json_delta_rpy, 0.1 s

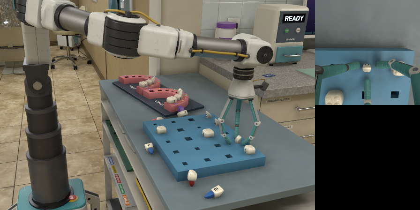R 596 -526 45, 0 -3 -100, -48 -87 3, 36, tips 0 -24 200, 21 12 200, -21 12 200. Base. Camera 66 -1328 527, 29 88 -37, 95 -31 2

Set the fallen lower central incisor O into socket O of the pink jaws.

{"arm": {"position": {"x": 2.0, "y": 0.2, "z": -0.1}, "rotation": {"roll": 0.4, "pitch": 0.0, "yaw": 5.7}}}
